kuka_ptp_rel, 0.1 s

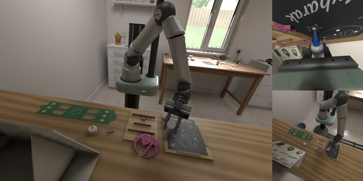R joints -40 40 8 117 -99 56 151, 528 262 41, 80 -29 -53, 34 94 0, 33. Torso joints 452. Base. Camera 951 149 422, -88 -10 -46, -15 99 7

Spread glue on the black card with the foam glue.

PTP_REL {A1 0.02, A2 -0.52, A3 0.08, A4 0.16, A5 0.31, A6 -0.03, A7 -0.42}
GRIP(28.2)
